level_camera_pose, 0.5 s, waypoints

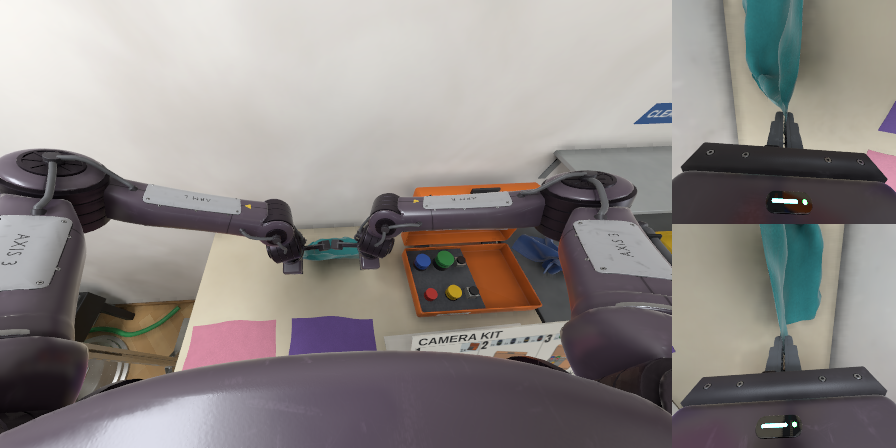R 85 633 334, -2 94 33, -6 -33 94, 2. L -118 633 321, -2 94 33, 6 34 -94, 2. Base. Head -3 54. Camera 734, 0 82 58, 100 0 0
R521658333498594533494467594002 L471658330498594533506534406002 B500500500 E500500

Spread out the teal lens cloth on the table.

R522672320498597524494476597002 L471672317498597524506524403001 E505500
